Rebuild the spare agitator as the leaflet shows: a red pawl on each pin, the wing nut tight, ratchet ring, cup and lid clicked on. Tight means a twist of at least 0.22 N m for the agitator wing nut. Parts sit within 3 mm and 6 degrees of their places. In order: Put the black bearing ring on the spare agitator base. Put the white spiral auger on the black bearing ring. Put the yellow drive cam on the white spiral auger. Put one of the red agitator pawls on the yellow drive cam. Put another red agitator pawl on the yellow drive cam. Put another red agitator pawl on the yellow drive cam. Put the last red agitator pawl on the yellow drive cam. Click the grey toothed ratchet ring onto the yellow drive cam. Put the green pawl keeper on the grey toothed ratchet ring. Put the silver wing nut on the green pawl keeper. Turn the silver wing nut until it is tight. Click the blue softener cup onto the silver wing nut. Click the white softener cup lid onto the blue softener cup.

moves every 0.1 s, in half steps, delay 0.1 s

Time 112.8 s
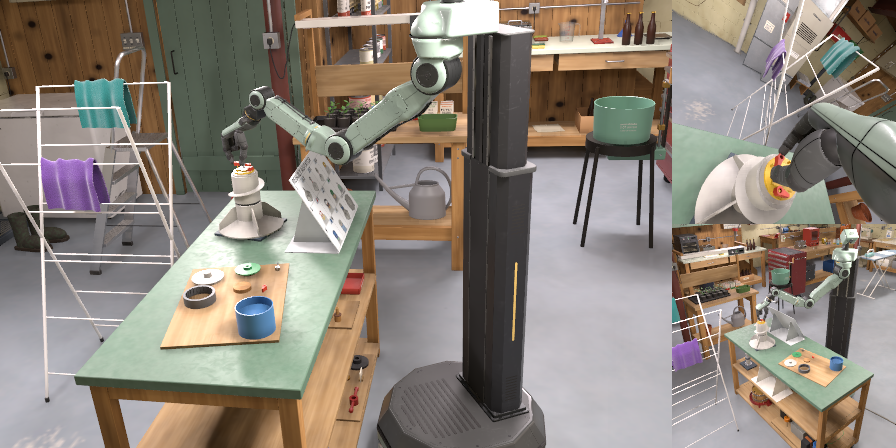C523 R399677824496600502416496554011t520534649i521575651m508554578r487550569e496655769

R500502500
hold
hold
hold
R503502497
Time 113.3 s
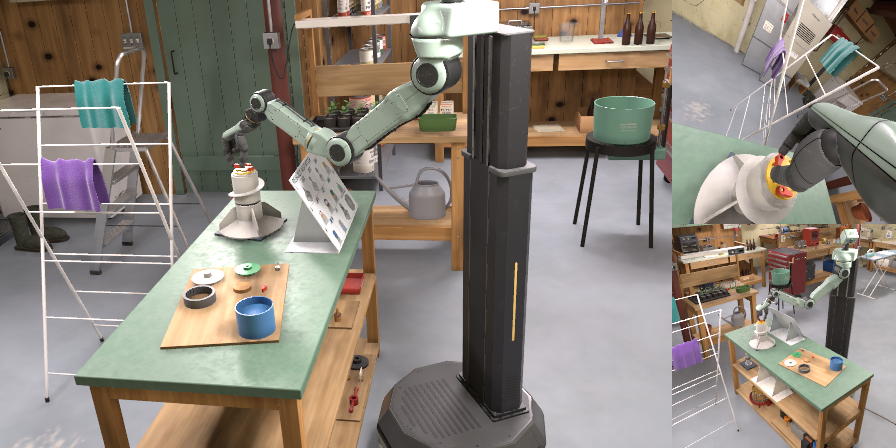C523 R399678825496600502416496554011t520534649i521575651m508554578r487550569e496655769

R505504497501500498500
R504506498501502498500
R503508500
R503510500
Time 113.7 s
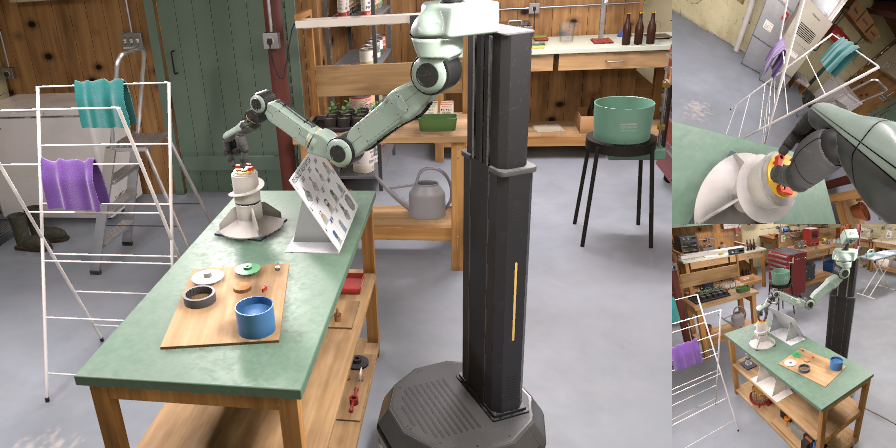C523 R399679824497600503416496554011t520534649i521575651m508554578r487550569e497656768

R501508498
R500506500
hold
hold
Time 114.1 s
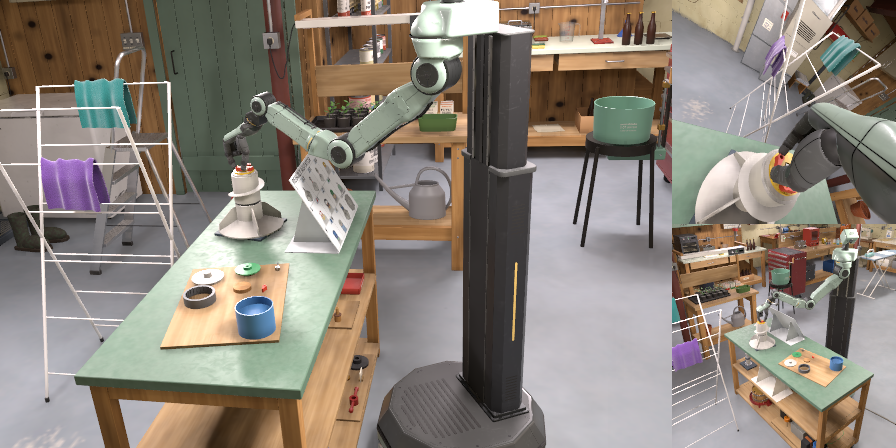C523 R400681824497600502416496555011t520534649i521575651m508554578r487550569e497657768

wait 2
Rt500504499i500497499
Rt501500500i500499500
Rt500499500i500501500
Rt500499500
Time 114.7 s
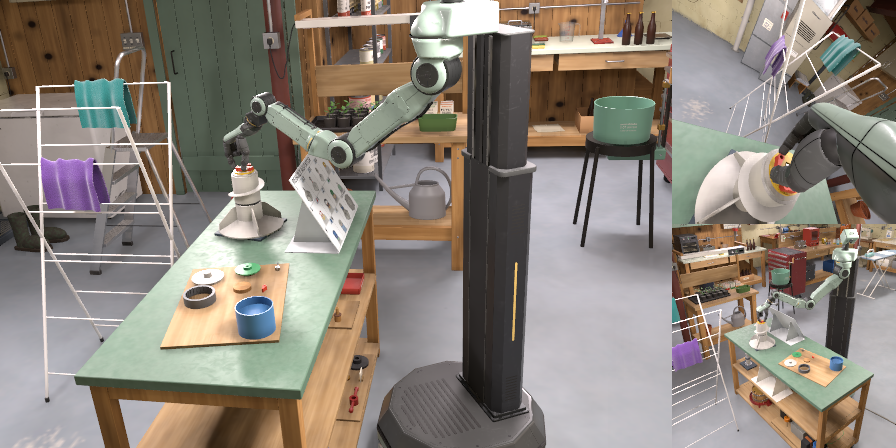C523 R400681824497600503416496555013t520533649i521576651m508554578r487550569e497657768

Rt500499500i500501500
Rt500499500i500501500
Rt500495500i499505500m500500501r500500501
Ri499506499m500501504r500499505
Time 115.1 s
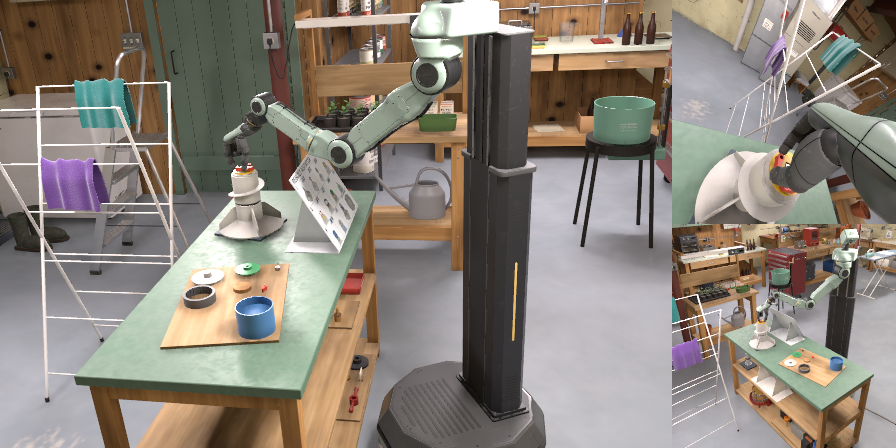C523 R400681824497600503416496555016t520531649i521578651m508554578r487550570e497657768

Rt500498499m500499508r500499507
Rt500501500i500502500r500499507
Rt500502500m500500503r500499505
Ri500499500m500500503r500499503
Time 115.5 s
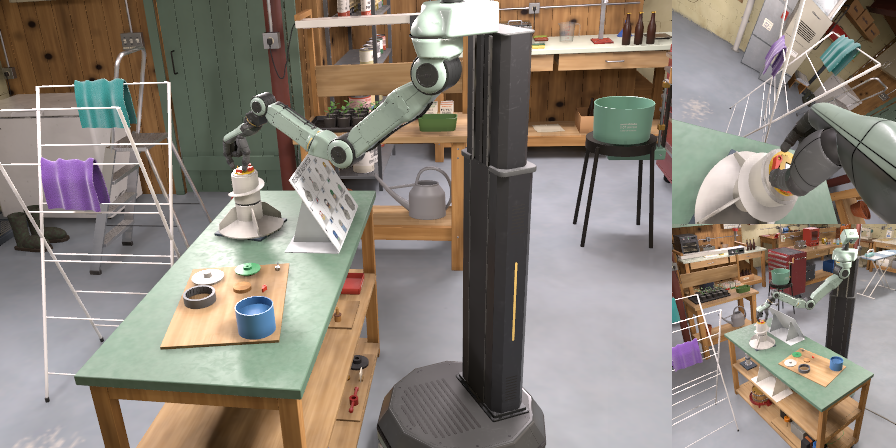C523 R400681824497600503416496555019t520529649i520583650m508553586r487549578e497657768

R501490498t500499500i500501500
R500470500r500500501
R496462483503492500500m500500502
R491470454504480498500
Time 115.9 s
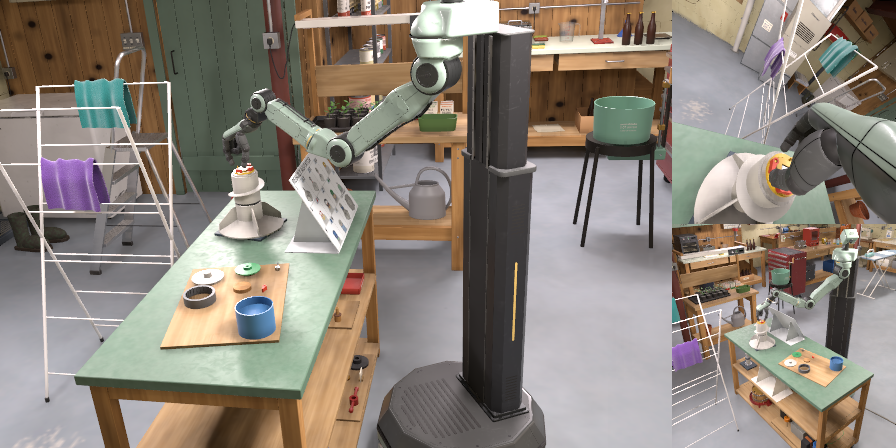C523 R399676823497600503415495553020t520529649i520584650m508553588r487548579e496656768

R489496426507470495500
R488532405509462495500
R490558396511456496500
R494562394511454496500
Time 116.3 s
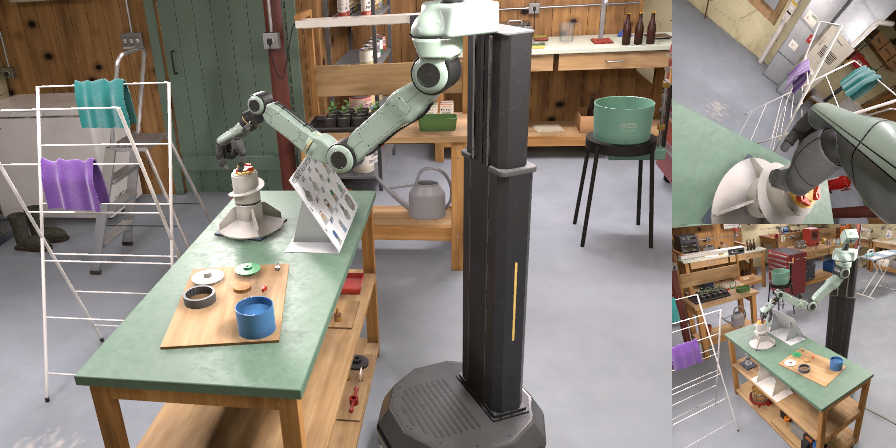C523 R397681804498599510404495527021t520528649i520584650m508552589r487548580e498662760

R500560393511454499500
R506560393511454499500
R508558393510456500500
R512556391512456502500
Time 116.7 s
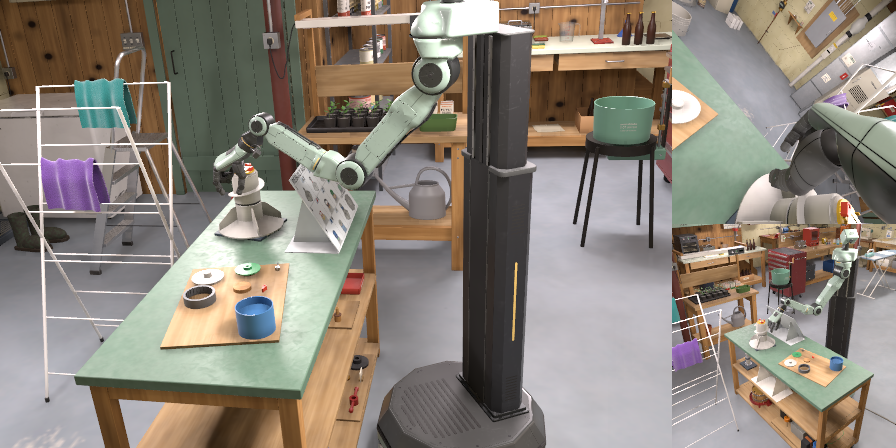C523 R397694781494598518400495492021t520528649i520584650m508552589r487548580e504671749

R518554393512454502500
R524552393512454502500
R528550394512454505500
R534548393512454507500
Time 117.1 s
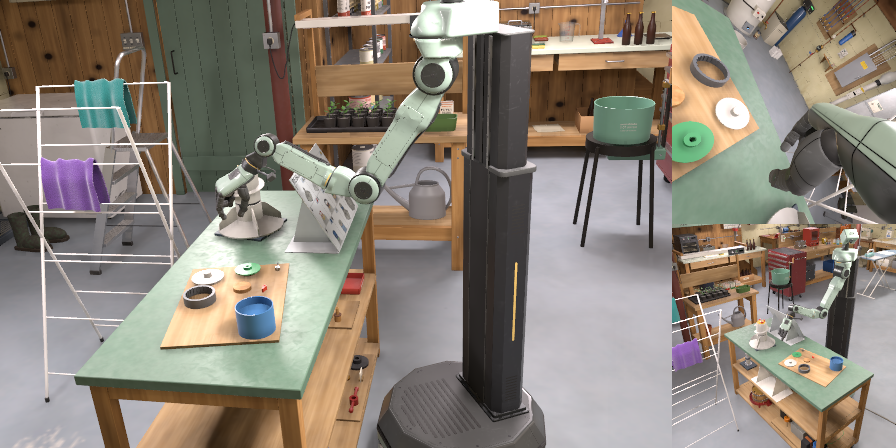C523 R401705757484596525410496457021t520528649i520584650m508552589r487548580e514680739

R538546394512454507500
R543544395512454507500
R547542396511454509500
R552538400510454510500
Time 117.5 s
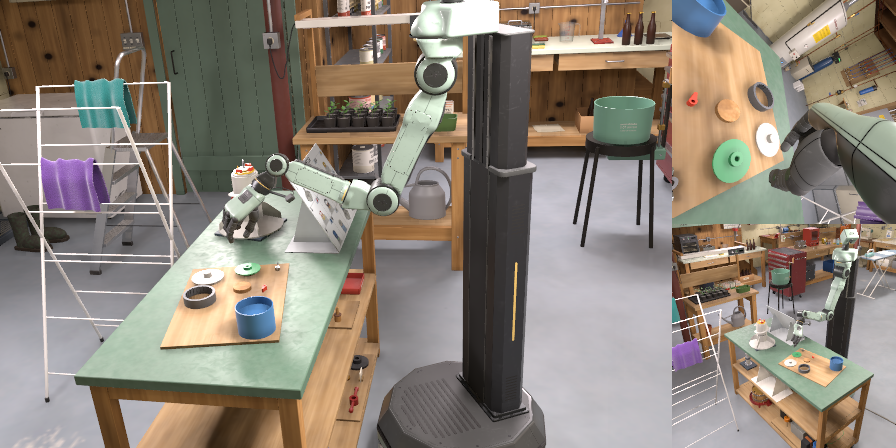C523 R410715733469591526430497428021t520528649i520584650m508552589r487548580e527686732

R554534407511456512500
R555528415511460512500
R553524424508464509500
R548520433507468511500
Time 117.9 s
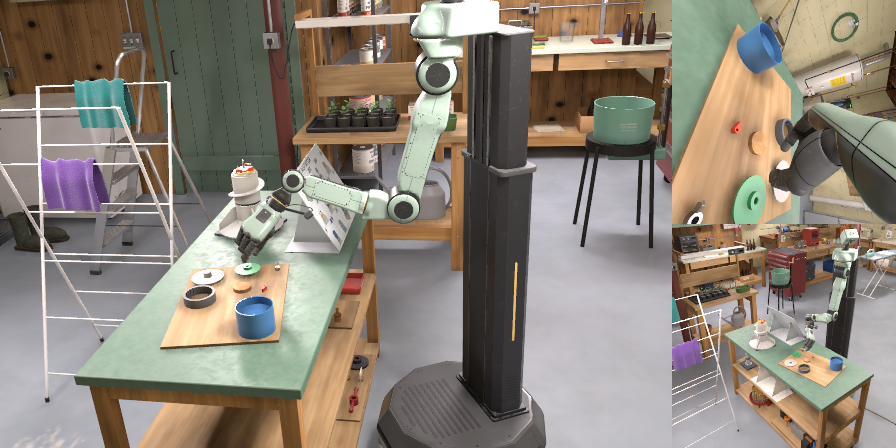C523 R421721714454586522456499410021t520528649i520584650m508552589r487548580e540691727

R540524445505472509500
R534534458502478507500
R522538474502486504500
R511540486
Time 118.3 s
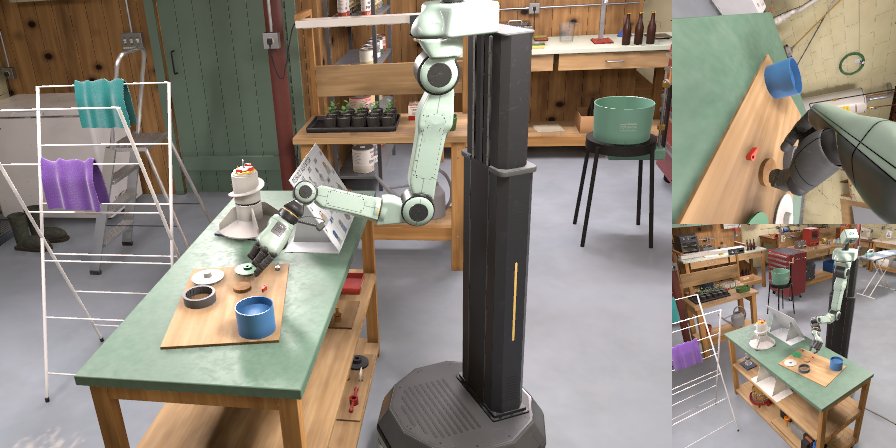C523 R428727704445582516471500404021t520528649i520584650m508552589r487548580e549692726

R505534494500498500500
R501526498
R502516501
hold
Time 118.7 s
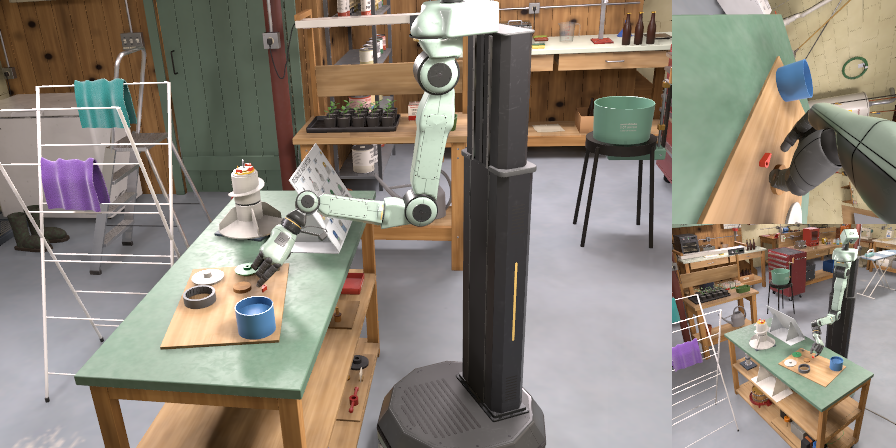C523 R428733703445582516472500404021t520528649i520584650m508552589r487548580e550692726

hold
hold
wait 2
R500510500
R500520500
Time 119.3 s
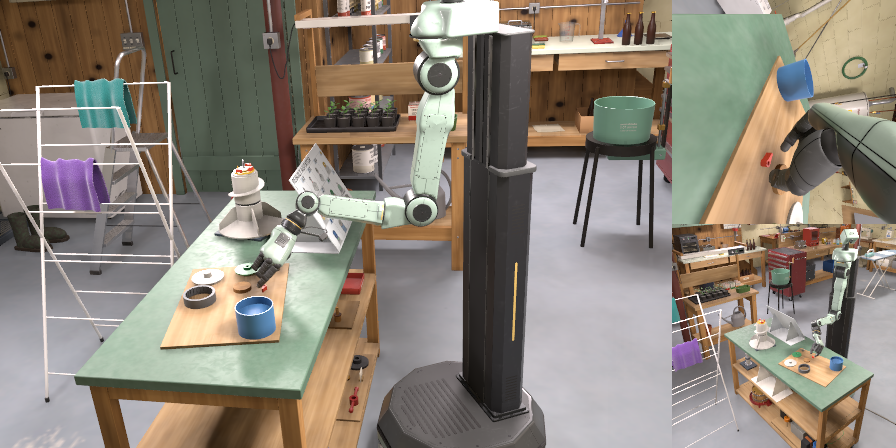C523 R428734703445582516472500404021t520528649i520584650m508552589r487548580e550692726

R500524500
R500520500t500502499i500498499
R502514501t500502500
R502508501i500498500
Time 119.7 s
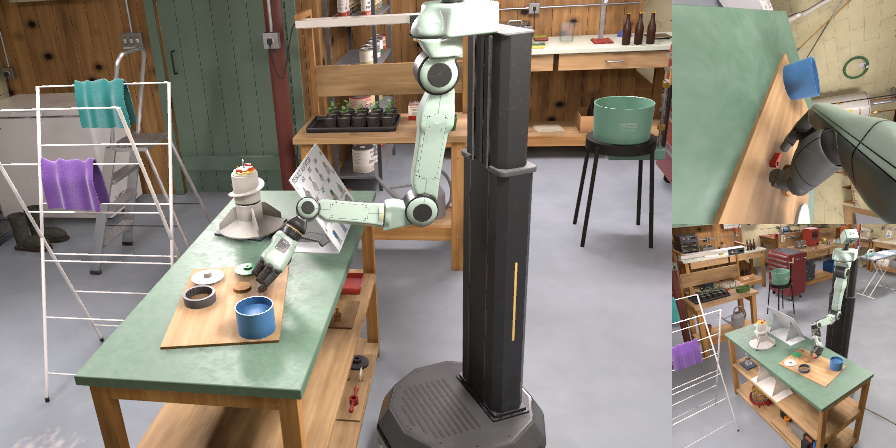C523 R429739703445582516472500404018t520530649i520582650m508552589r487548580e550692726

R500504500
hold
hold
Rt500502500i500498500
Rt500506500i500494500
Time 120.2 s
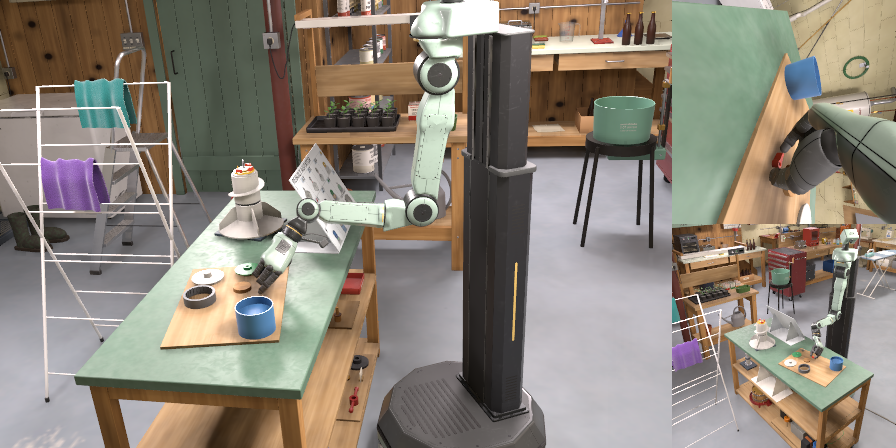C523 R429739703445582516472500404017t520531649i520581650m508552589r487548580e550692726

hold
Rt500505500i501494500
Rt500501499i501498499
Rt500505498i501494498m500500499r500500499
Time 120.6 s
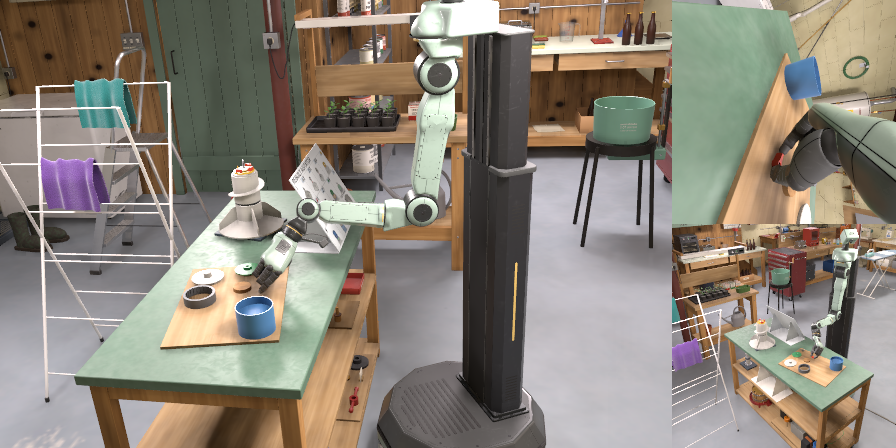C523 R429739703445582516472500404011t520535649i521577651m508553589r487548580e550692726

Rt500507498i501493498m500499496r500500496
hold
Rm500500496r500500496
Rm500500496r500500497
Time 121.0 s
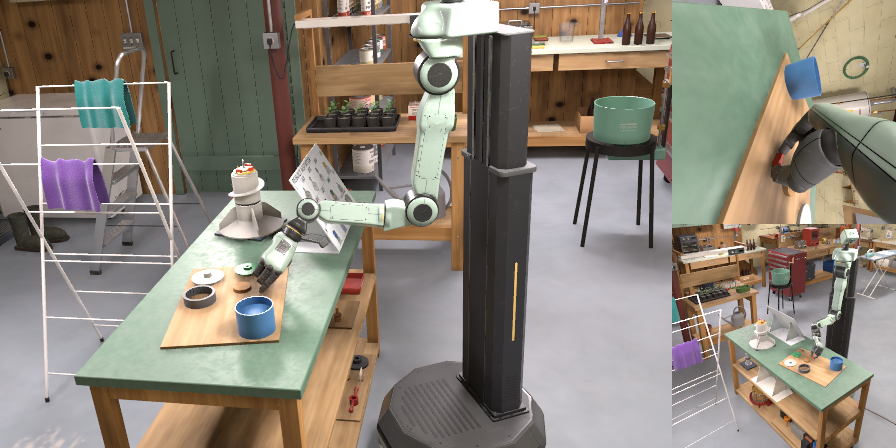C523 R429739703445582516472500404010t519535649i521576650m508552585r487549575e550692726

Rt501506499m500500496r500500497
R500498500m500500496r500500497
R500486500
R497468500m500501497r500501497
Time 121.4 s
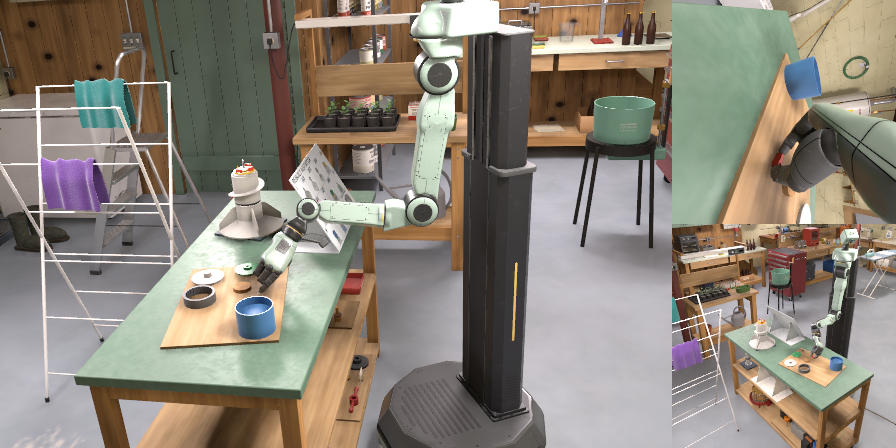C523 R429738703445582516472500404010t520535649i521576650m509552580r487549572e550692726

R488448508
R478436521500502500500
R452442546500506500500r500502499
R430456569500508500500
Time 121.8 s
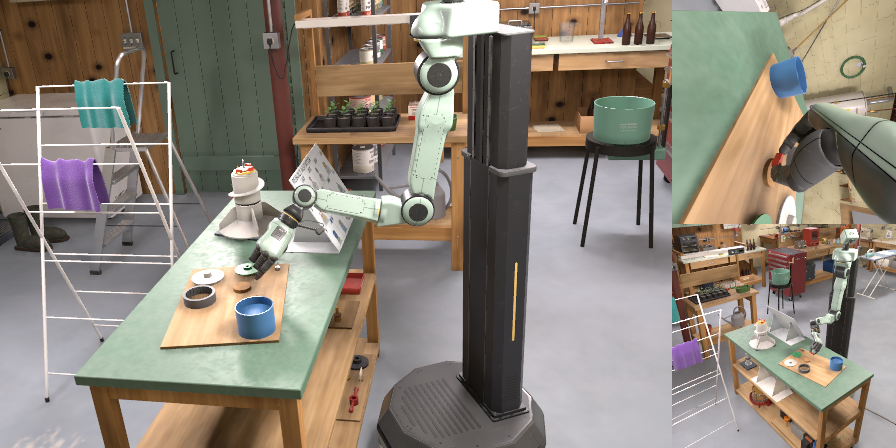C523 R423726708445582517470500404010t520535649i521576650m509553579r487550569e544691727

R424464582500508497500
R427464588500508497500
R432460592500508500500
R439458592500508500500
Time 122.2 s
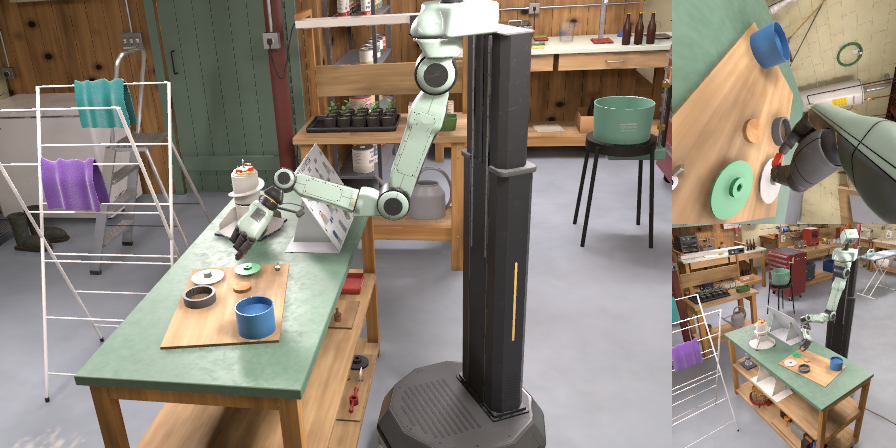C523 R407718728447582520465500406010t520535649i521576650m509553579r487551569e527686733

R447456596500508500500
R450454598501506498500
R456452601501506498500
R461450600502508501500
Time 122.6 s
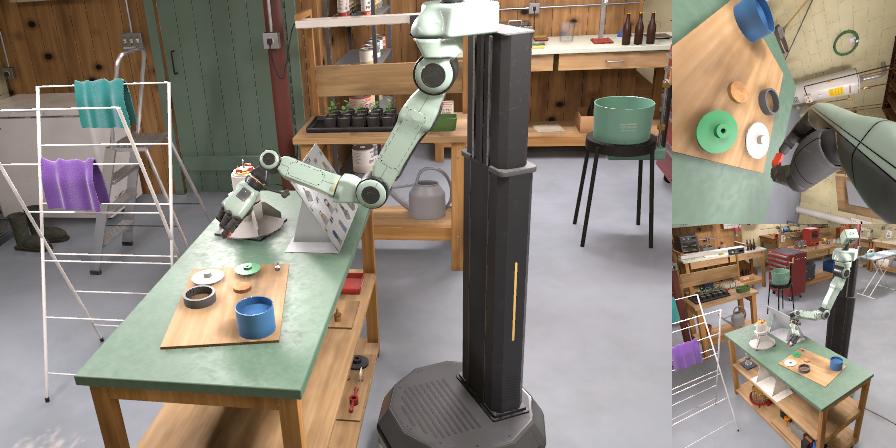C523 R396707750449583522461500408010t520535649i521576650m509553579r487551569e513679742

R468450601502508501500
R474446600500506500500
R477444603500506500500
R484444604502506501500
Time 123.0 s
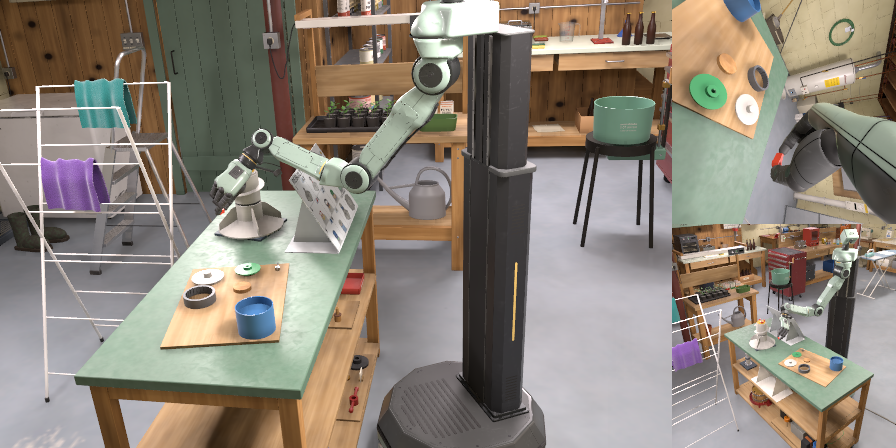C523 R390696773449583524456500410010t520535649i521576650m509553579r487551569e504670754

R490442603502506501500
R495440603500506500500t502506499m500500499
R500438601500506500500
R504438602502506501500
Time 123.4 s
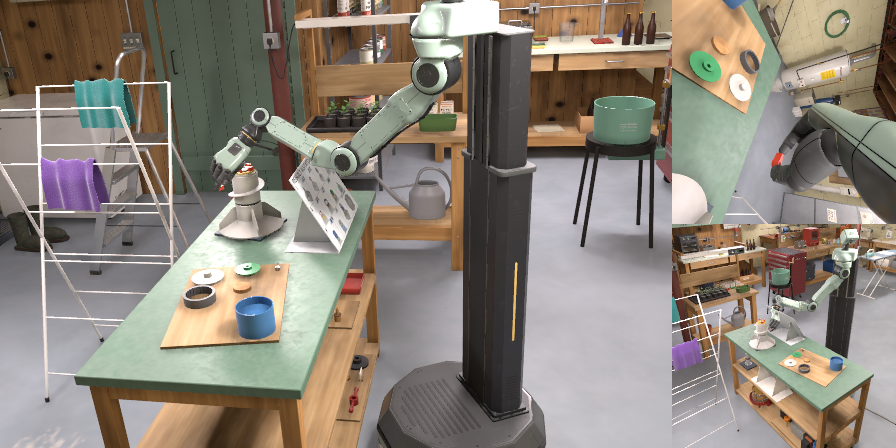C523 R389683796450583526453499412010t521535649i521576650m509553578r487551569e498659766

R509438599502506501500
R515438595500506500500
R517442589503506500500
R520450582503506500500
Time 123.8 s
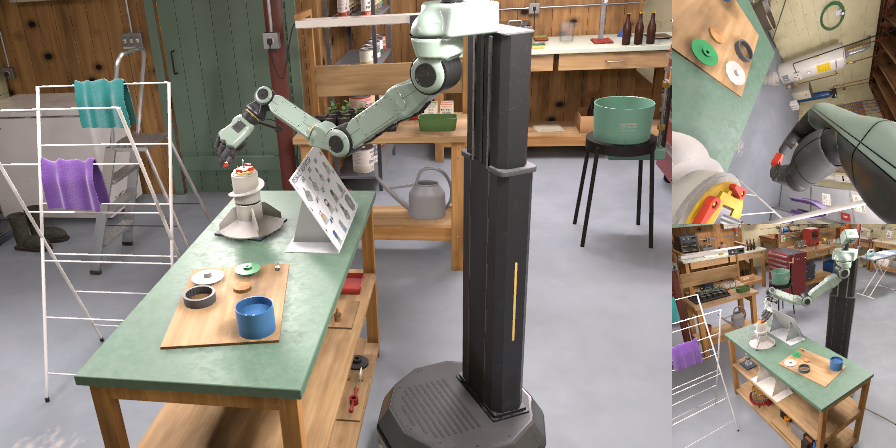C523 R392669817451582529449500414010t521535649i521576650m509553578r487551569e496648779

R521470575
R519492568500504500500
R516520550
R511540530502502501500
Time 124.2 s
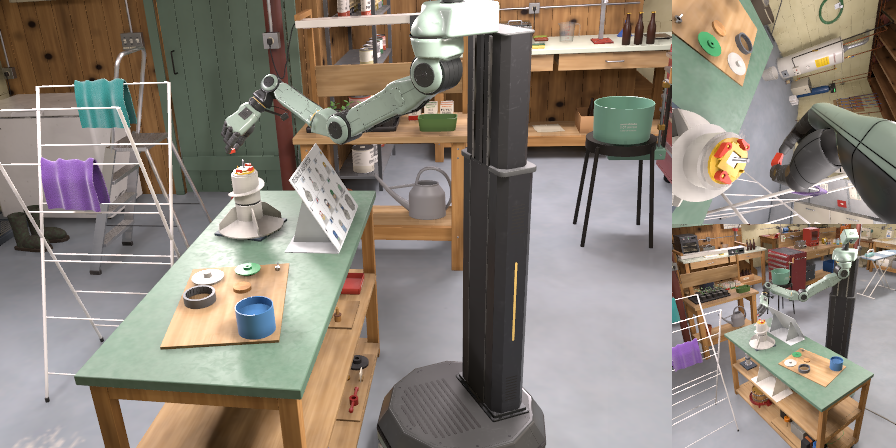C523 R396667831452582530447500415010t521535649i521576650m509553578r487551569e498642786

R505544512
R503538503
R501530498
R501522498
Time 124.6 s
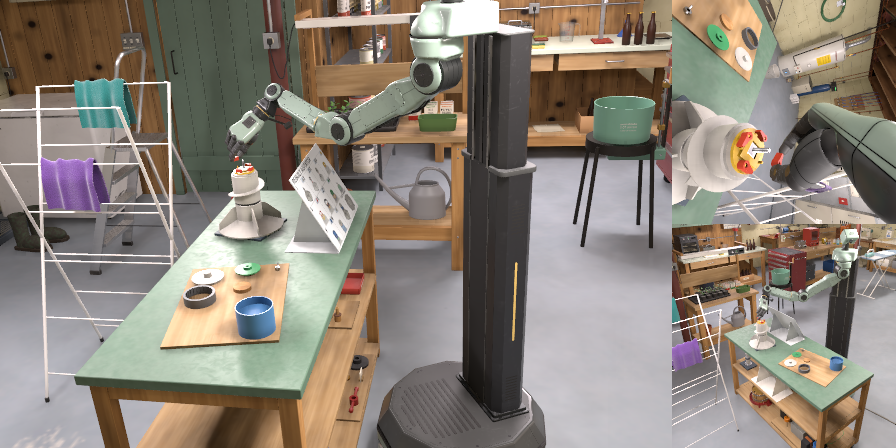C523 R397676833451582531446500416010t521535649i521576650m509553578r487551569e500644786

R500512500
hold
hold
hold
hold
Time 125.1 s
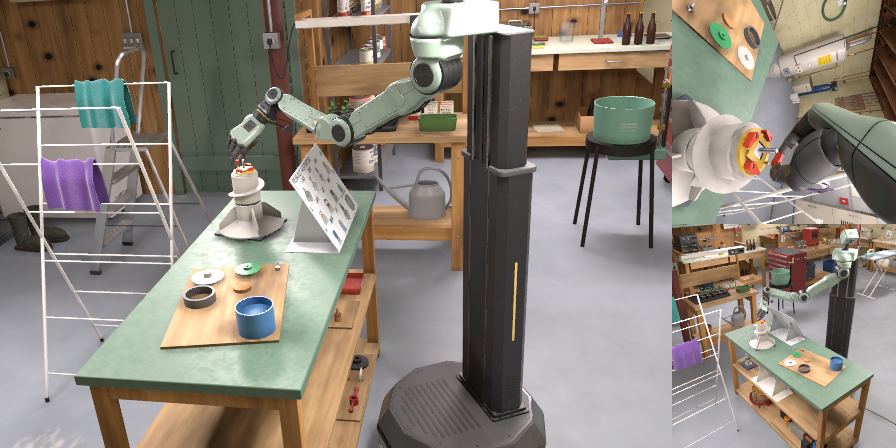C523 R397678833451582531446500416010t521535649i521576650m509553578r487551569e500645786

R500504500498500499500
R501508498
R501508498
R500508500t499507498
R500508500
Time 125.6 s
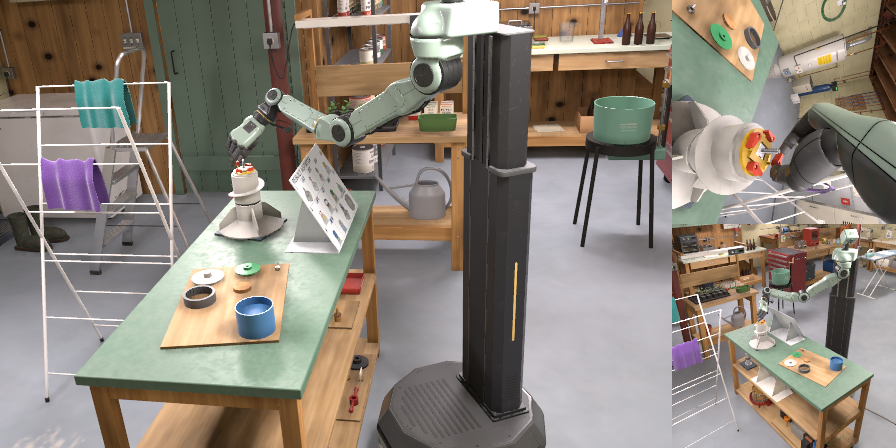C523 R397679833452582531446500416010t521535649i521576650m509553578r487551569e500645786

R500508500
R500508500
R500506500
R501504498t501506499
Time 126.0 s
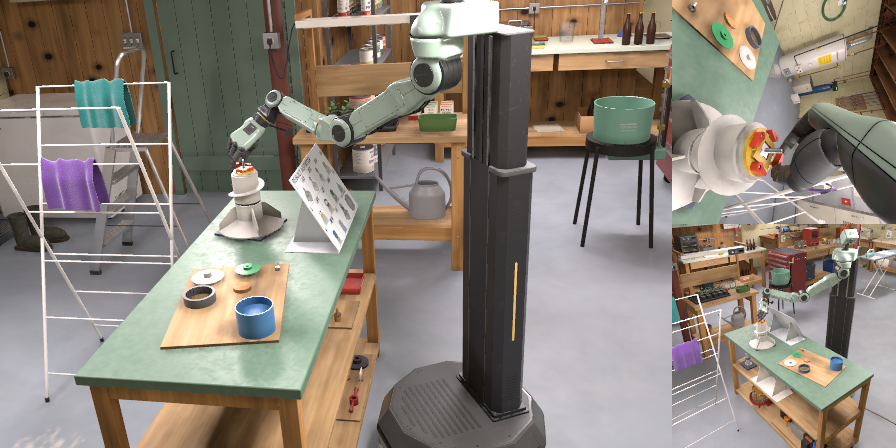C523 R397681833452582531446500416010t520536649i521576650m509553578r487551569e500645786

R501502498
hold
hold
hold
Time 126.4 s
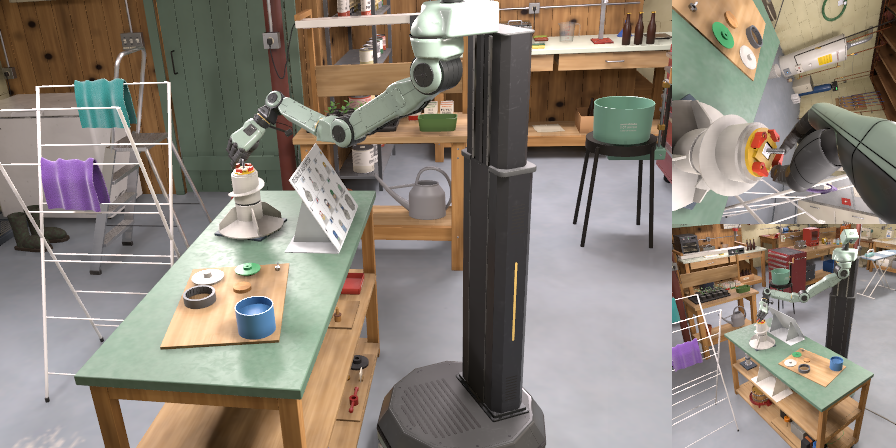C523 R397681833452582531446500416010t520535649i521576650m509553578r487551569e500645786

Rt501503499i500497499
Rt499500500i500499500
Rt500499500i500501500
hold
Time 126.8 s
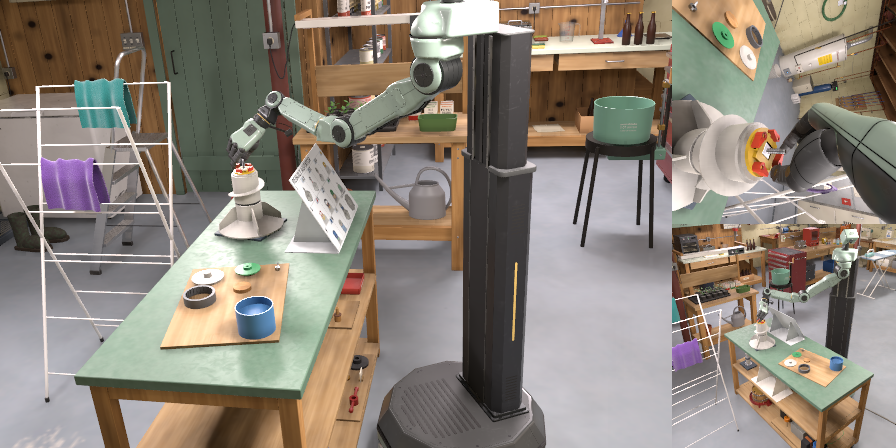C523 R397682833452582531446500416012t519535649i521577650m509553578r487551569e500645786

Rt500499500i500501500
Rt500499500i500501500
Rt500496500i499504500
hold
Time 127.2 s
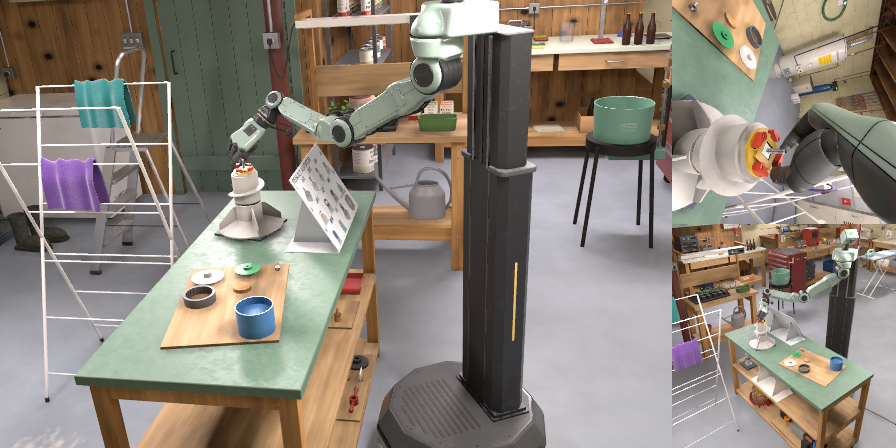C523 R397682833452582531446500416013t519533649i521578650m509553578r487551569e500645786

Rm500499505r500498504
Rm500500507r500499506
R500488500t500499500i500502500m500498506r500499507
R497468500t500495500i499505500m499498505r500499506
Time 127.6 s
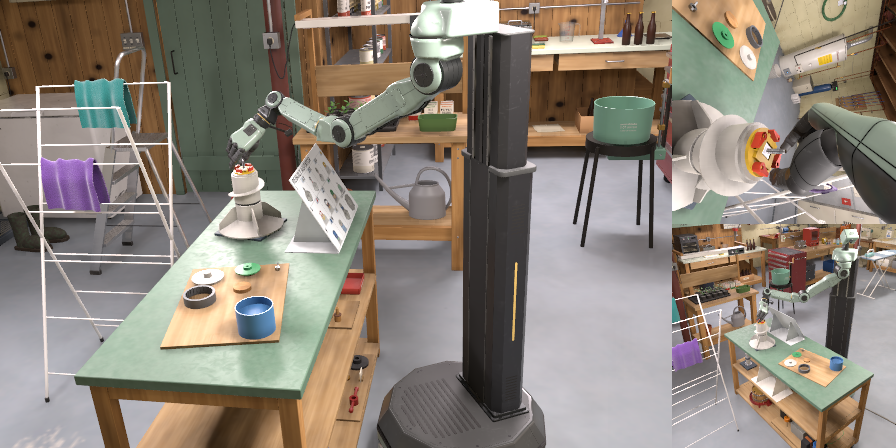C523 R397681833452582531446500416018t519530649i520582650m509552583r487550574e500645786

R494446492498502499500t500492500i499508500m499499504r500499505
R487424479495504493500t500489500i499510500r500499503
R476438451490510490500t500489500i500511500m500501502
R460480417487520484500t500489500i500511500m500501502
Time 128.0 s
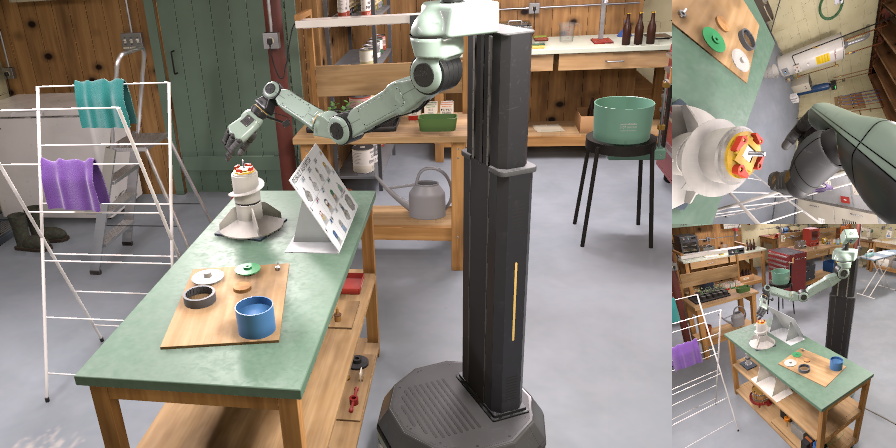C523 R395668830455584530444499417032t519521649i519592650m508551588r487549579e496641785

R453524396483524480500t500489500i500511500m500501502
R454544392484524482500t500489500i500511500
R460552394486524483500t500488500i500511500
R466554397486524486500t500488500i500511500
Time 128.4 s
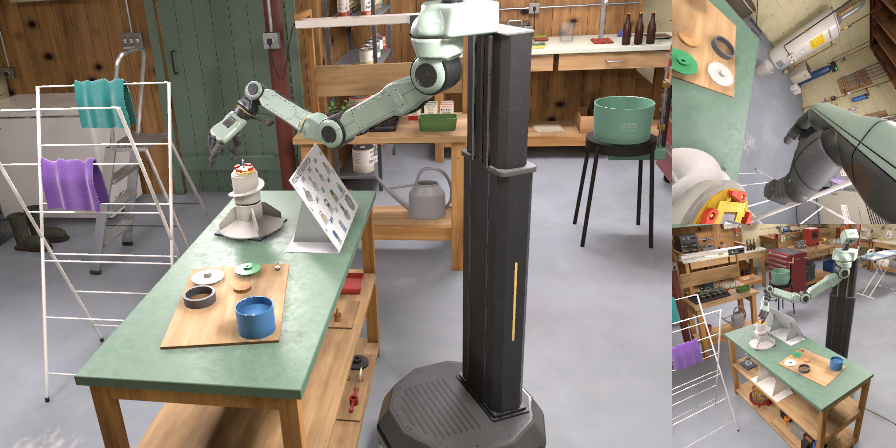C523 R386674808472593525430499428053t519507649i519606650m508552590r487548580e489644772

R470552395487522487500t500489500i500510500
R473552392490522487500t500489499i500510499
R475550389490524487500t501490499i501509498
R478550388490524490500
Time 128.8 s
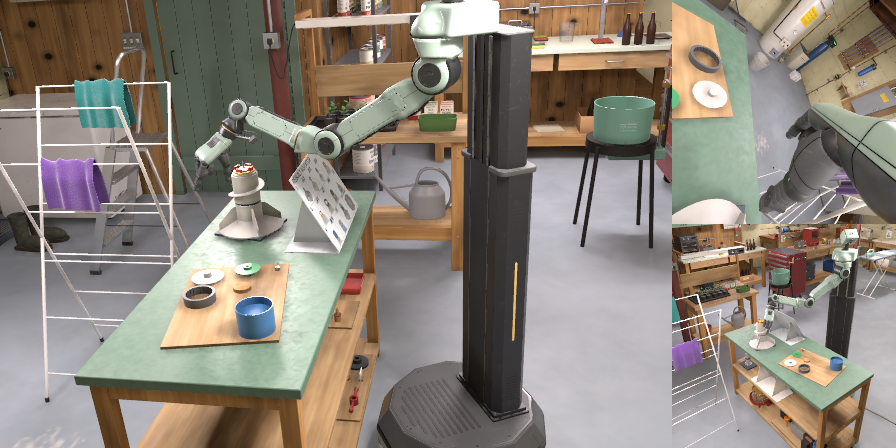C523 R380686784487597520418501442075t519492649i519620650m508552590r487548580e486649759

R481548388491524492500
R487546388491524492500t500499500
R491546386492522494500
R492546384494522495500
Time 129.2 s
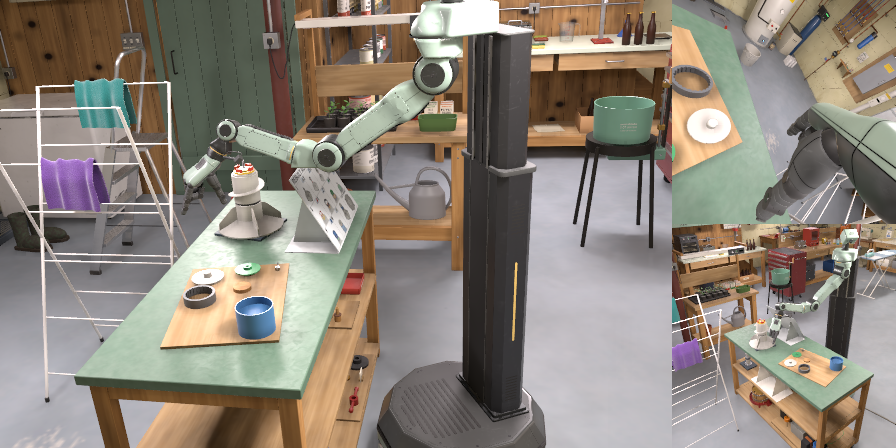C523 R377697759498599515409504459082t520487647i520625649m508552590r487548580e485655745

R496546385494524495500
R499542385494524498500
R503542386493522499500
R506540386492520501500
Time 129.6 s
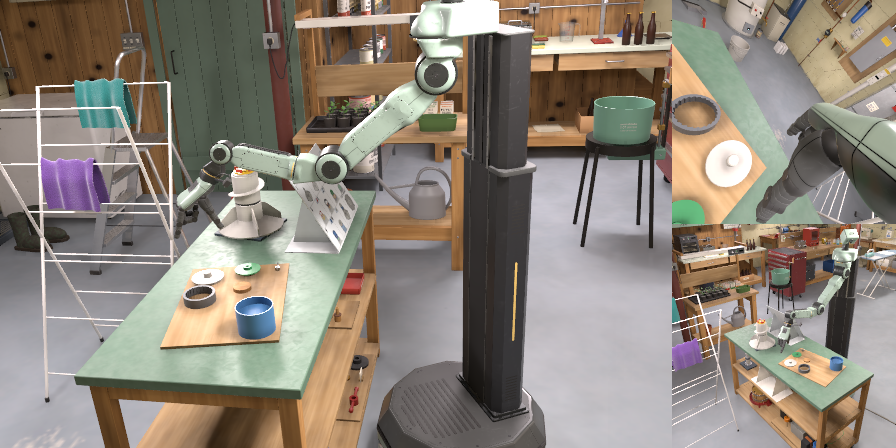C523 R376707733503599510403506475082t520487647i520625649m508552590r487548580e487659731

R511538390493520502500
R513534397495520503500
R514530408495516503500
R513524415493514505500
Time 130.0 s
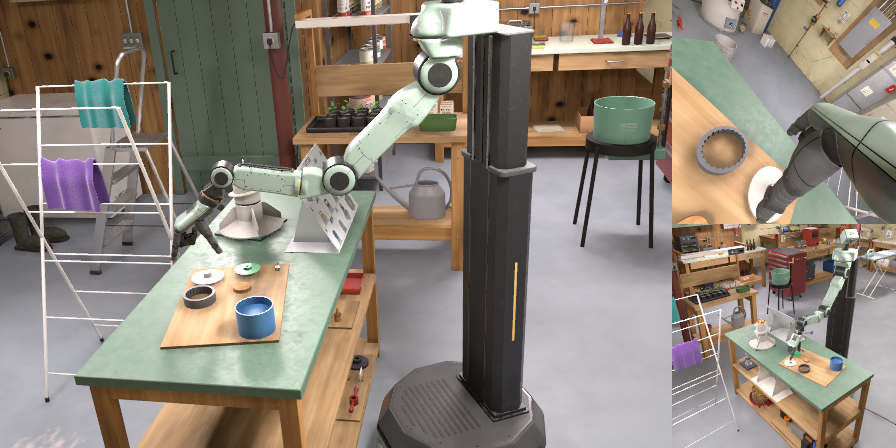C523 R378715709503600504401504490082t520487647i520625649m508552590r487548580e492664720

R515528429495512503500
R511536446496508502500
R507542464497506503500
R505542481
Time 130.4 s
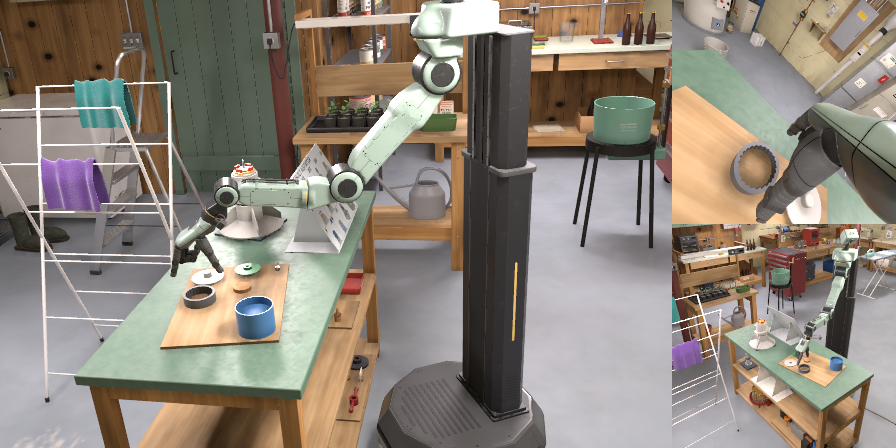C523 R380722695501600501400501498082t520487647i520625649m508552590r487548580e495666714

R504536493499500502500
R501526498
R502516501
hold
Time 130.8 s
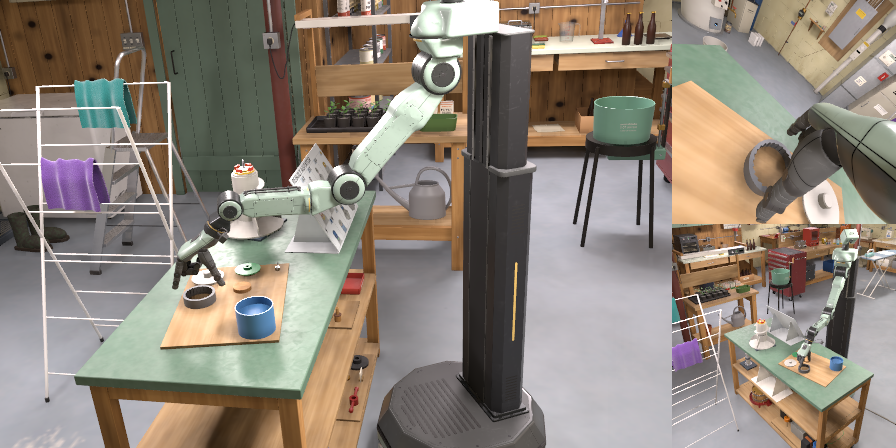C523 R381729693500600500400500499082t520487647i520625649m508552590r487548580e495666714

hold
hold
Rm500500501
Ri503501500m499502513
Ri507501500m498516539
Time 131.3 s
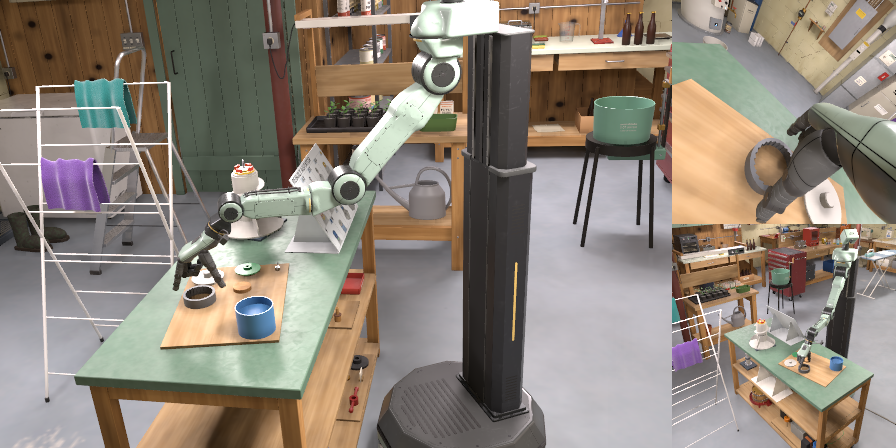C523 R381730693500600500400500499082t520487647i520625649m508552591r487548580e495666714

Ri508501501m499551555
Ri508500500m501567544
Rm502550519
Ri502501500m502529502
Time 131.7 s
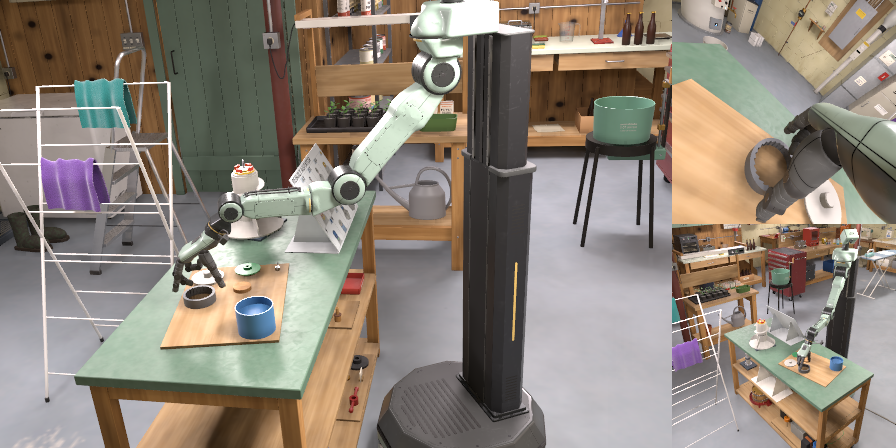C523 R381730693500600500400500499110t520487648i530624649m507608650r487548580e495666714

hold
hold
hold
hold
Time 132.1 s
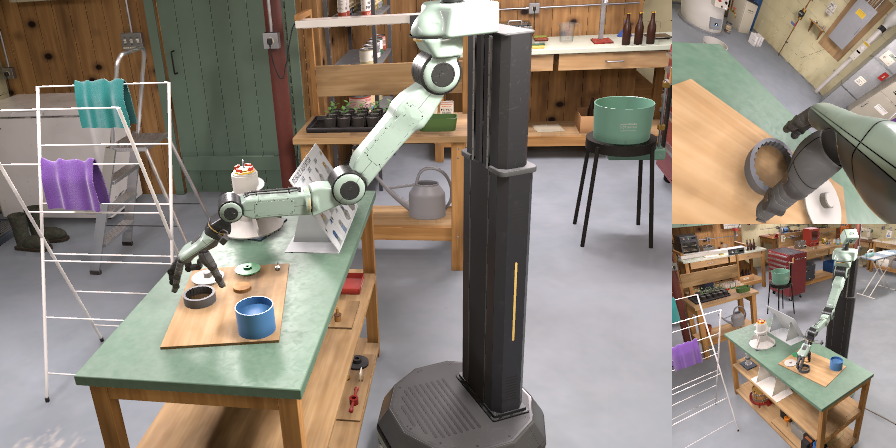C523 R381730693500600500400500499115t520487648i531626649m508626650r487548580e495666714

R500512500t500503501i500497501m500496500
R498524499t500509503m500497501
R498528499t500523504i500491502m500490501r500500497
R500524500t500504500i500498500m500498500r499500500
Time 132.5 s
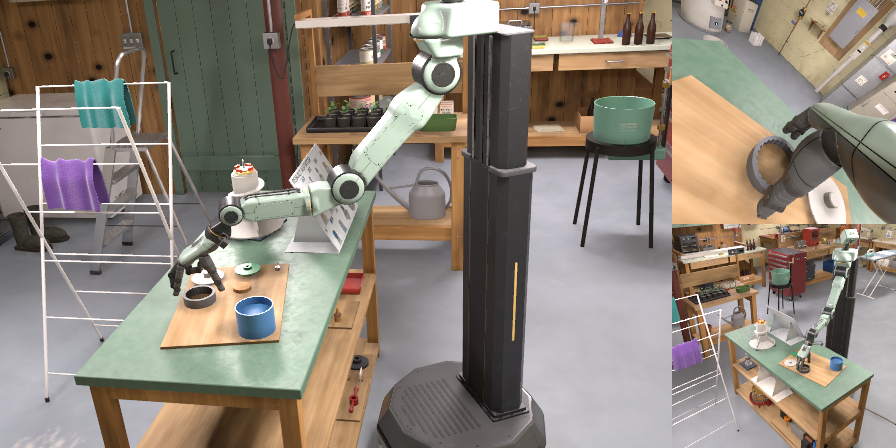C523 R380734693500600500400500499105t520497650i531621651m508621650r487549579e495666714

R502518501t500499498i500497499m500496499r500500501
R500512500t500489498i500499499m500498500
Rt500504500i500497500m500496500
Rt499500500m500499500
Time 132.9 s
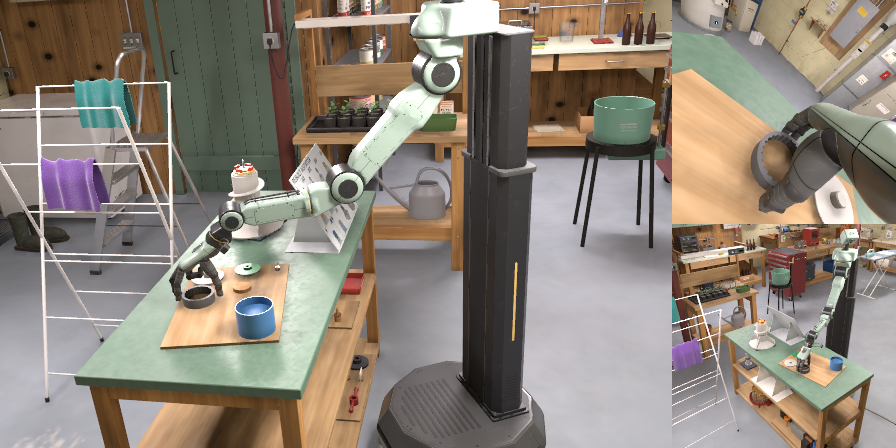C523 R381737693500600500400500499103t520495649i530617650m508616650r487548580e494665714

Rt500501500
Rt500498499i500497500m500497500
Rt500503500i500494500m500493500
R500502500t500507500i500491500m500490500
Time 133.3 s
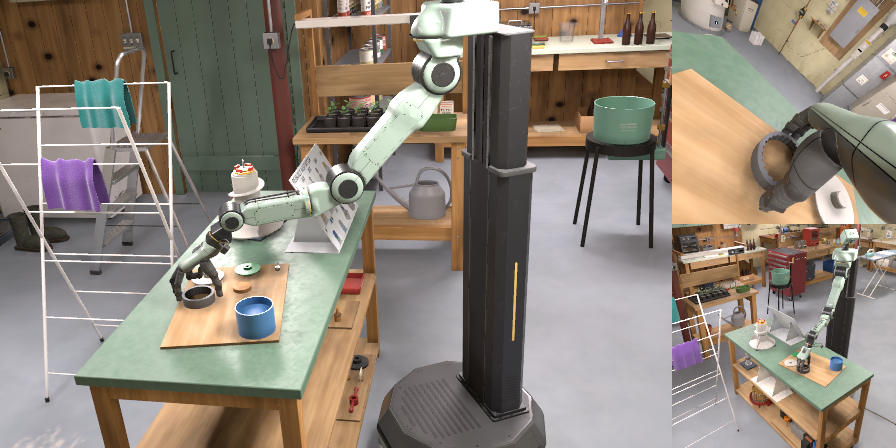C523 R381737693500600500400500499096t519498649i530613650m508613650r487549580e494665714

Rt500510500i500490500m500490500
Rt500499500i500501500m501500500
Rt501516501i500495500m500494499r500500498
Rt501534500i499487501m500486499r500500496
